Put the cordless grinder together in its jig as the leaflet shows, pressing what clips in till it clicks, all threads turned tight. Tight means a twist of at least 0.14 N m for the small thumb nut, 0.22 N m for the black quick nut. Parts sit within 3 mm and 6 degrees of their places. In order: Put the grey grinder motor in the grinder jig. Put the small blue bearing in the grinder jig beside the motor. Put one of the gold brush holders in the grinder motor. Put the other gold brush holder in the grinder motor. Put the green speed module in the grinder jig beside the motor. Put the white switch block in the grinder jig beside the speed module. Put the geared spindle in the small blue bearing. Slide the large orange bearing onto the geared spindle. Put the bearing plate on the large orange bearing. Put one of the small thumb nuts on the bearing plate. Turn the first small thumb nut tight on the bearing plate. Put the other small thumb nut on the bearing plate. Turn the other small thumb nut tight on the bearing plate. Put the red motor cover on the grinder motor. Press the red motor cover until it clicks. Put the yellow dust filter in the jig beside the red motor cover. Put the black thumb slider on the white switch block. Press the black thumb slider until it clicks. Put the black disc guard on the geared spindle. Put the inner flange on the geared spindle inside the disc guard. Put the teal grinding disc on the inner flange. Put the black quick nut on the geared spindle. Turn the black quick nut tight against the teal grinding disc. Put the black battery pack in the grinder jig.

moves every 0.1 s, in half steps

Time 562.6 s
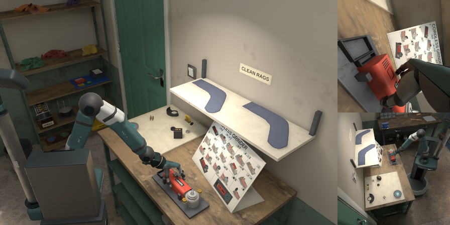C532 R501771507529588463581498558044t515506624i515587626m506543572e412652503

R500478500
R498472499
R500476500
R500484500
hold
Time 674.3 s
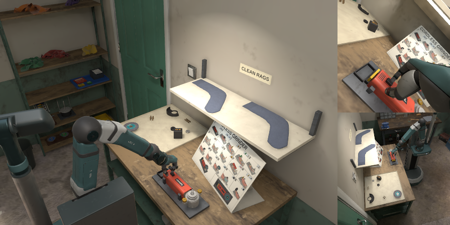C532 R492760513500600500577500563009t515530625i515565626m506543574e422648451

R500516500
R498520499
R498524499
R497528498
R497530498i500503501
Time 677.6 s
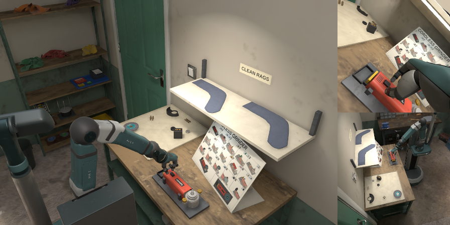C532 R492756513500600500578500563010t515529625i516564625m506543574e421647449

R514522511505508503500t500499500
R514528511505508503500
R510528506503506502500
R505522503
R500514500
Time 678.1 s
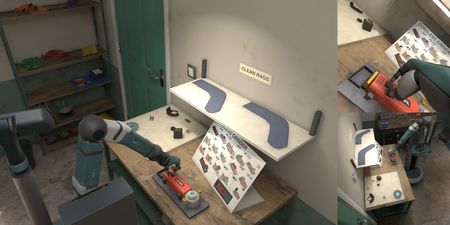C532 R495763515497600504581500558011t515528625i516565625m506543574e427649454

hold
hold
hold
Rt500506500i500496500
hold
Ri500496500
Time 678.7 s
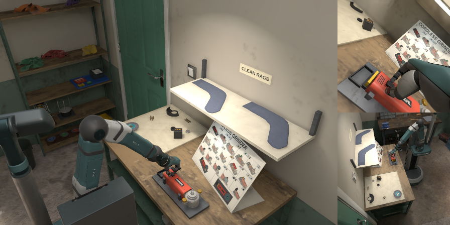C532 R495764515498600504581500558006t515532625i516562625m506543574e427649454

Rt500505500i500496500
Rt500505500i500496500
Rt500501500i500499500
Rt500505498i501495498m500500499
Rt500508497i501492497m500500497
hold
Rt501509498i501492498m500500497
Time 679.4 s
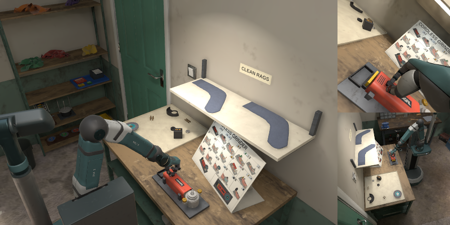C532 R495764515498600504581500558002t515535624i516560625m506544573e427649454

Rm500500497
Rm500500497
Rm500500497
hold
Rm500500497
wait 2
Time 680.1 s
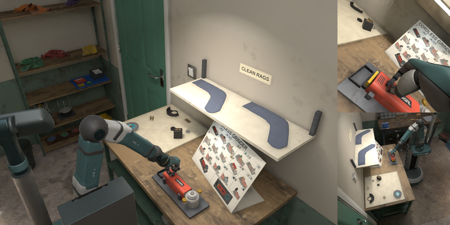C532 R495763515498600504581500558001t515535625i516560625m507544567e427649454

R500498500m500500497
hold
hold
Rm500501498
hold
R500498500
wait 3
R500500500
hold
Rt500504499i500496499
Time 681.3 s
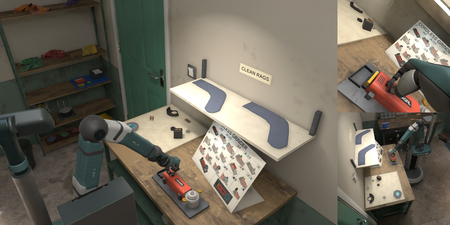C532 R495763515498600504581500558003t515535625i515560626m507545562e427649454

R500500500t500501500i500501500
Rt500498500i500502500
Rt500496500i500504500
Rt500492500i499506500m500500502
Ri499504500m500499507
Rt500497500i500501500m500499505
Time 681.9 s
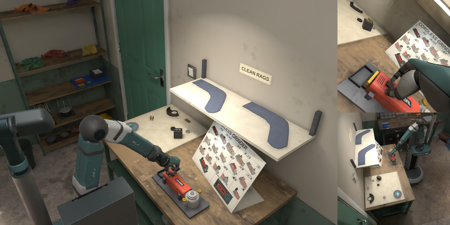C532 R495763515498600504581500558013t515527625i515566626m507544566e427649454

Rt500500499m499499507
Rm499500505
Rm500500505
R500498500m500500502
R500496500m500500502
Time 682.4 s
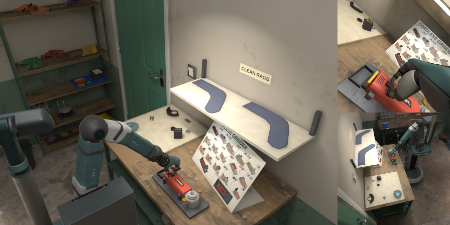C532 R495763515498600504581500558011t515528624i515565626m506543573e427649454

R500490500
R500482500
R500480500m500500501
R500486500
R500492500
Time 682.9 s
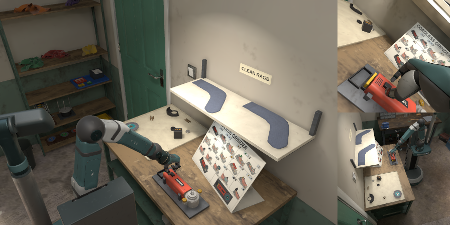C532 R495760515498600504581500558011t515528624i515565626m506543574e425648453

hold
hold
hold
R502494501
R505488503502502501500
R520484510505508503500
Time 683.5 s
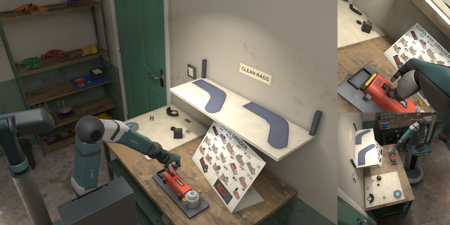C532 R496758515498600504582500558011t515528624i515565626m506543574e424648452

R541484518509516505500
R562494526512522507500
R575506531514526508500
R575512531514526508500
R568512527513524506500
